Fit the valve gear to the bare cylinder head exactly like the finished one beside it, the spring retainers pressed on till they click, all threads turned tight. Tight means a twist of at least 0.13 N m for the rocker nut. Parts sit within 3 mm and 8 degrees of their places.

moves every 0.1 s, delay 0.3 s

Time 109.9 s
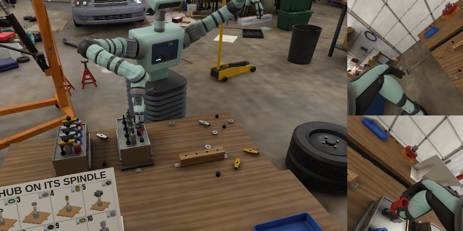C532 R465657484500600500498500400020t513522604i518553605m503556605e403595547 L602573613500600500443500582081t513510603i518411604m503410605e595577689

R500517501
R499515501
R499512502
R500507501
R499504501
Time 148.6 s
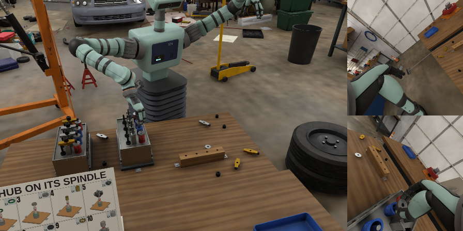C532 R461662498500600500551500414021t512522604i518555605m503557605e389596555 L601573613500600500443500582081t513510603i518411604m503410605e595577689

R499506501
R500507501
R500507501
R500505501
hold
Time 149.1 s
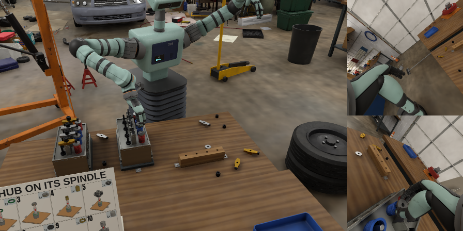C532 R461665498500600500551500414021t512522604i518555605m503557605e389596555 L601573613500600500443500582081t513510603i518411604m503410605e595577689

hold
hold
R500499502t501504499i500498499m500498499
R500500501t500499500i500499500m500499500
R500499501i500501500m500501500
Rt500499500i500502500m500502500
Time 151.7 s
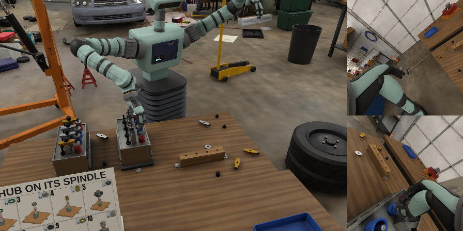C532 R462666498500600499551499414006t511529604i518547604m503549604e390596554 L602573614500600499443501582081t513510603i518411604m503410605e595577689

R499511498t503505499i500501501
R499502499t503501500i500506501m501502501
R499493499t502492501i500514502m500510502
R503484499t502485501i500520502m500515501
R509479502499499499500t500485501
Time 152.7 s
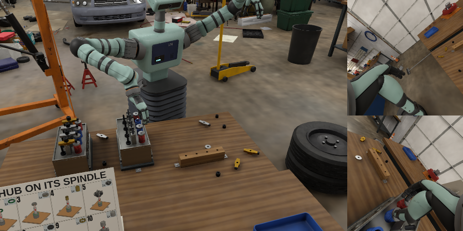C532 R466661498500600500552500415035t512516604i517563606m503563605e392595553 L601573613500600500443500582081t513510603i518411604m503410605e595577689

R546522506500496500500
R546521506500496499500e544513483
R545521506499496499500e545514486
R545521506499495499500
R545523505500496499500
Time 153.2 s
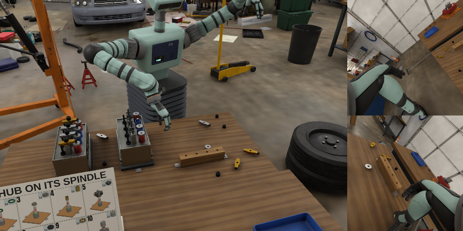C532 R490672500499600501558501419037t512514604i517564606m503564605e411600542 L602574613500600500443500582081t513510603i518411604m503410605e595577689

R546522505500496499500
R546522505499496500500
R545521504499496500500
R542520504499496499500
R536517504499496499500
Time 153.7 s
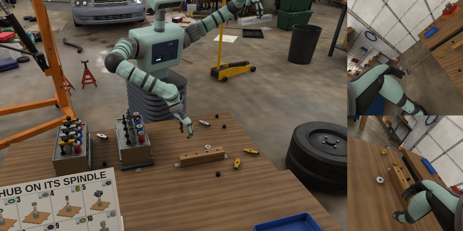C532 R516685503500600501564501423037t512514604i517564606m503564605e435609537 L602573613500600500443500582081t513510603i518411604m503410605e595577689

R529514504
R519510502499498499500
R511506501
R504502500
hold
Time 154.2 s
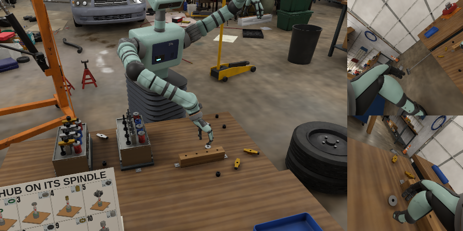C532 R538696505499600500569501428037t512514604i517564606m503564605e456620540 L602574614500600500443500582081t513510603i518411604m503410605e595577689

hold
R498499501500500500500
hold
hold
hold
hold
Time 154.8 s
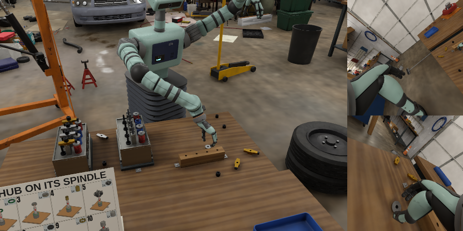C532 R541698505500600500570500429037t512514604i517564606m503564605e459622541 L602574614500600500443500582081t513510603i518411604m503410605e595577689

hold
hold
R498498500
hold
R498498500
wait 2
R499506501
R499513501
R499512501
R500508501t500504500i500497500m500498500
R499505501t500506500i500495500m500496500
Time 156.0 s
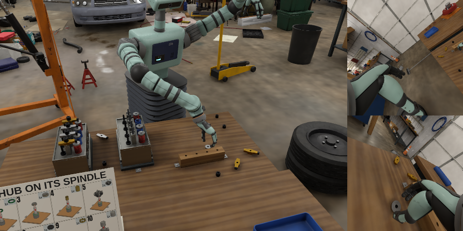C532 R541699505500600500570500429037t512514604i517564606m503564605e460623541 L602573614500600500443500582081t513510603i518411604m503410605e595577689

Ri500494500m500496500
Rt500505500i500494500m500496500
Rt500504500i500494500m500496500
Rt500504500i500494500m500496500
Rt500499500i500499499m500496500
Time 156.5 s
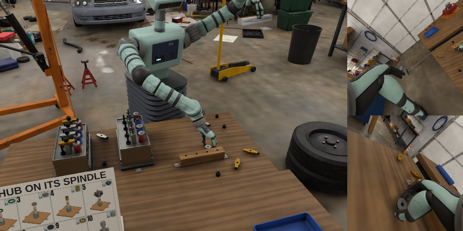C532 R541704505500600500570500429029t512519604i517560606m503561605e461627542 L602574613500600500443500582081t513510603i518411604m503410605e595577689

Ri500500499m500496500
Rm500495500
Rt501505499i500496500m500501500
Rt501510498i500494499m501500499
Rt501508498i500495499m501501499
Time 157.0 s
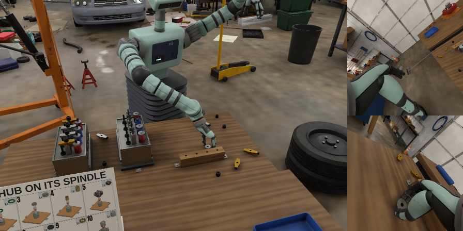C532 R541704505500600500570500429024t512519605i518556605m503556605e461627542 L602574614500600500443500582081t513510603i518411604m503410605e595577689

Rt500508499i500495499m500499500
Rt500508499i500494499m500498500
R499497501t501509498i500493498m500497499
R497488501
R493478501500501500500
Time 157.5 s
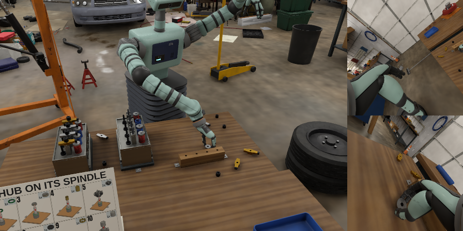C532 R541704505500600500570500429023t513521604i518556605m504556605e461627542 L602574613500600500443500582081t513510603i518411604m503410605e595577689

R481473502500504500500
R468471503500507500500
R458471504501509500500t501510498i499493498
R452472504501511500500t501511498i499492498
R450474504500511500500t502512497m500497499
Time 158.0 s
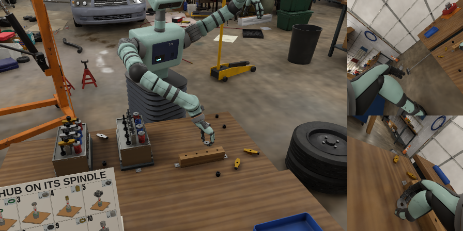C532 R537697505500600500568500427022t512521604i518555605m504556605e456620539 L602574613500600500443500582081t513510603i518411604m503410605e595577689

R449475503500511501500i499491498
R449475503501511501500
R450475504501512500500
R449475504501512501500
R449475504501511501500
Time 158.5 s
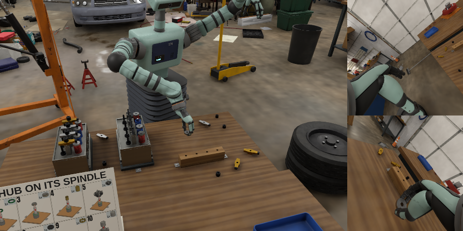C532 R512682507500600499553499415021t512521604i518555605m503556605e433606537 L602573613500600500443500582081t513510603i518411604m503410605e595577689

R450475504500511501500
R450475504500512501500
R450476504501512500500
R451479503501511500500
R456484503500510501500
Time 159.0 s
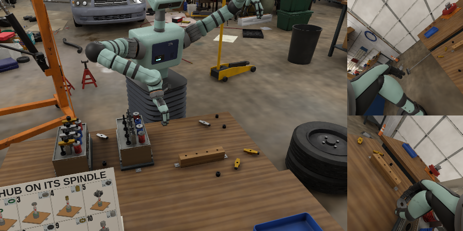C532 R485669509500600499533499406021t513521604i517556606m503556605e409596544 L602573613500600500443500582081t513510603i518411604m503410605e595577689

R464491503500508501500
R475498502501505501500
R485502501501503501500t500510498i500491497m500498499
R493502501t500508499i500493498m500499500
hold
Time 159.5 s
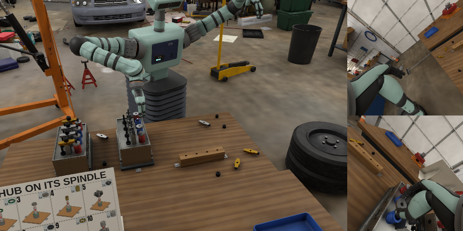C532 R461660510501600499515499401021t513521604i517556606m503555605e389594556 L601573613500600500443500582081t513510603i518411604m503410605e595577689

hold
Rt502509498
hold
hold
hold
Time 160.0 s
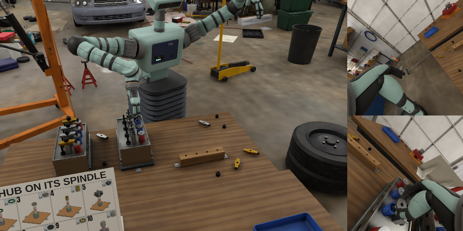C532 R457661510500600500512500401022t512521605i518555605m503556605e386594558 L602574613500600500443500582081t513510603i518411604m503410605e595577689

R501498501
hold
hold
hold
hold
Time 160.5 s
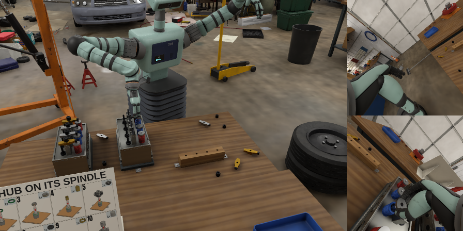C532 R457661510500600500512500401022t512521605i518555605m503556605e387594557 L601573613500600500443500582081t513510603i518411604m503410605e595577689

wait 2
R499501501
R499504501
R499505501
R499506501
R500506501
R500506501
R499506501
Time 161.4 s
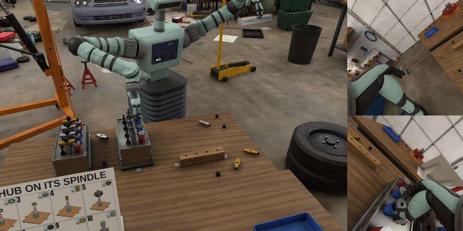C532 R457663510500600501512501401022t512521605i518555605m503556605e387594557 L602573613500600500443500582081t513510603i518411604m503410605e595577689

R499505501
R500502501
hold
hold
R499500501t501506499i500495499
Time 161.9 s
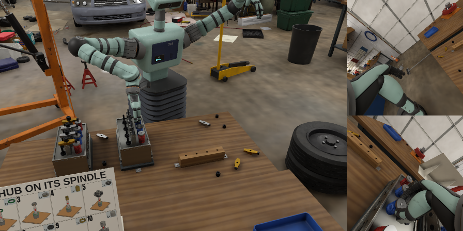C532 R457667510500600500512500401022t512521605i518555605m503556605e388595556 L602573613500600500443500582081t513510603i518411604m503410605e595577689

Rt500502500i500498500m500499500
Rt500499500i500501500m500501500
R500498501500501500500t500499500i500501500m500502500
R500496501t500498500i500502500m500503500
R500494501t500498500i500502500m500503500
R500491501t500496500i500505500m500504500
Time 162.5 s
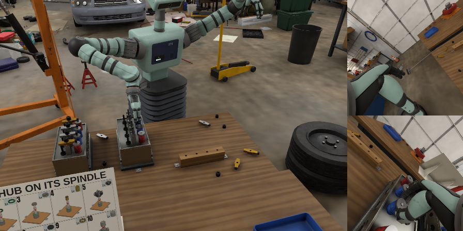C532 R457668510500600500512500401023t512520605i518556606m503556605e388595556 L602573613500600500443500582081t513510603i518411604m503410605e595577689

R500490502t501505500i500495500m500497500
R500492502t501507500i500493500m500495500
R500495501
Rt500506500i500495499m500495500
R500500501t500501499m500499500
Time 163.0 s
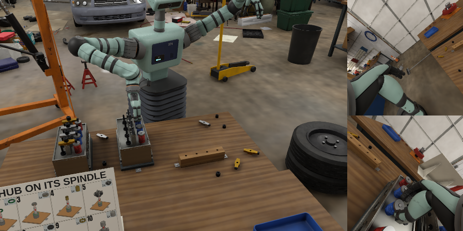C532 R457665511500600500511500401029t512517605i518559606m503560605e387595556 L601573613500600500443500582081t513510603i518411604m503410605e595577689

R500501501t500505499i499495499m500499500
R499501501t500502500i500499500m500498500
R499502501t500503500i500499500m500499500
R500503501t500507498i500497499m500497499
R500505501t500501500i500501500m500498500
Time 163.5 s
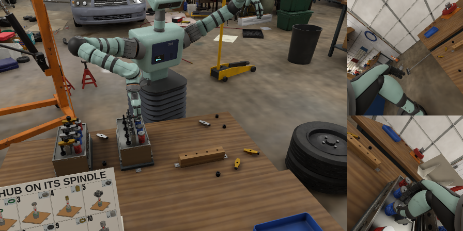C532 R458664511500600500511500401013t513526604i518550605m503554605e388595556 L602573613500600500443500582081t513510603i518411604m503410605e595577689

R499508501i500502500
R499511501
R499514500i500503501
R499514500t500503499i500500501
Rt501507498i500497499m501498500
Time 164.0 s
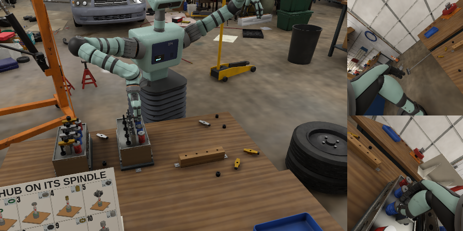C532 R457666511500600500511499401009t513528604i518549605m503552605e388595556 L601573614500600499443501582081t513510603i518411604m503410605e595577689

Rt502512496i500494498m501497499
hold
R499511501i500495499
R499504501t502506498i501500500m500503501
R499495501t501495500i500509501m500511501
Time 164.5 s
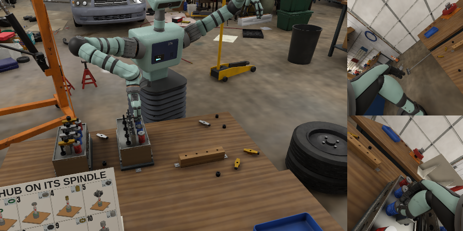C532 R458666511500600499511499401009t512527604i517548604m504550604e388595556 L602574614500600499443500582081t513510603i518411604m503410605e595577689

R499489500t501487500i500515501m500515501
R499486501t500485501i500515501
R499489503t500489501
Rt500495500i500503500
hold
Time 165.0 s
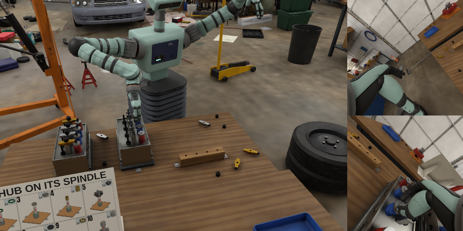C532 R458664510500600500511500401020t513524604i518556605m504558605e388595556 L602574613500600500443500582081t513510603i518411604m503410605e595577689

hold
hold
hold
Ri500501500m500501500
Rt500494501i501507501m500505501
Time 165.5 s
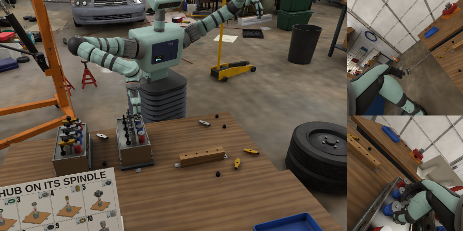C532 R457662511500600500511500401037t513514604i518564605m504564605e387595557 L601573613500600500443500582081t513510603i518411604m503410605e595577689

Rt500486501i501516501m500513502
Rt500479500i502519500m501520501
Rt500481498i502517498m501520499
Ri501510498
Rm501507499
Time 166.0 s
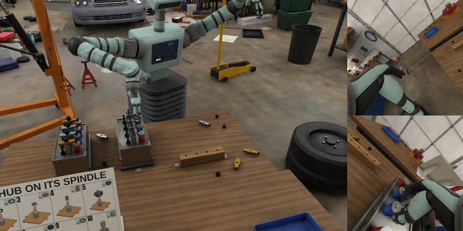C532 R457662511500600500511500401049t512509605i518572606m504569606e387595557 L601573613500600500443500582081t513510603i518411604m503410605e595577689

hold
hold
R500491501t500508501i500497501m500496500
R502484502t500514501i500491501m500490500
R508488506500502500500t500515501i500488501m500488500
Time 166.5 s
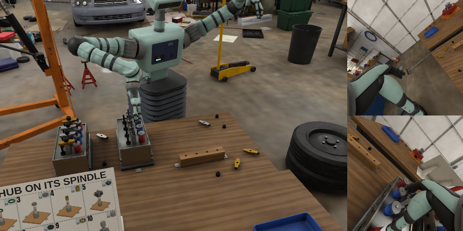C532 R457662511500600500511500401080t512490603i520589604m505590605e387595557 L601573613500600500443500582081t513510603i518411604m503410605e595577689

R516497510500505500500t500512500i500489500m500488500e518495488
R526507515500508500500t500512500i500490500m500488500
R534513519500509500500t500513500i500490500m500488500
R538517522500510500500t500508500i500489500m500488500
R540518524500512500500t500505500i500490500m500495500
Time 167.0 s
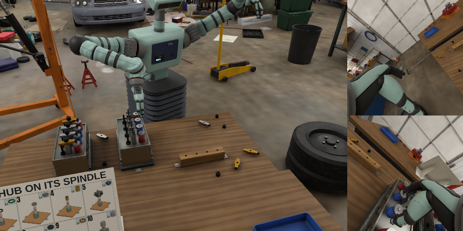C532 R463659514500600500506500400057t512506605i520576606m505576605e390593555 L601573613500600500443500582081t513510603i518411604m503410605e595577689

R541518524500512500500t500502500i500495500m500495500
R540519524500511500500t500501500i500499500m500499500
R540519524500511499500t501506499i500498499m500496499
R540519524500512499500t500501500m500499500
R540518523500512500500t500504499i500496499m500497499
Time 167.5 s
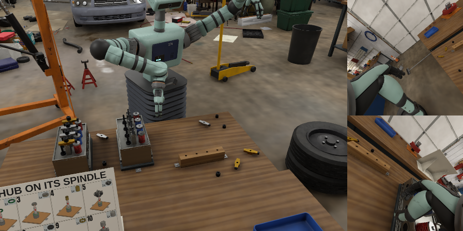C532 R484669525499600500485500401034t512517605i520563606m505564605e417594542 L602573613500600500443500582081t513510603i518411604m503410605e595577689

R540518523500511500500t500498500i500500501m500499500
R540519524500511499500
R539519524500511499500i500501500
R539518523500511499500
R539518523500511499500
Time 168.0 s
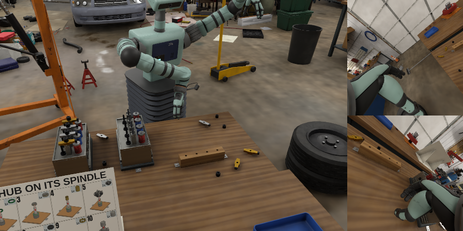C532 R507680538499600500463500407028t513519604i520560605m505561605e450602539 L602574613500600500443500582081t513510603i518411604m503410605e595577689

R538518522500511499500
R536517521500511500500
R531514518500509499500
R524511514500507499500
R516507510500504499500
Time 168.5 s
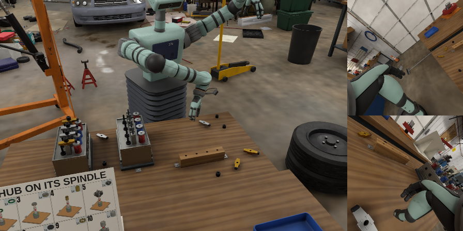C532 R530691550499600500443499418030t513518604i520561605m505561605e477614550 L602574614500600500443500582081t513510603i518411604m503410605e595577689

R509504506500502499500
R504501502500501499500
hold
hold
hold
